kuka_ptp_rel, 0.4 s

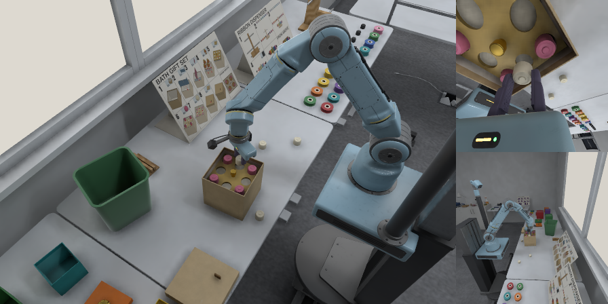R joints -16 34 14 112 -24 41 144, 481 209 174, 0 0 -100, 90 -44 0, 30. Torso joints 583. Base. Camera 101 884 1093, 34 -55 -76, -85 -53 1

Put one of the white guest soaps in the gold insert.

PTP_REL {A1 -0.80, A2 2.21, A3 -1.12, A4 0.46, A5 0.22, A6 -3.20, A7 1.37}
GRIP(0.0)
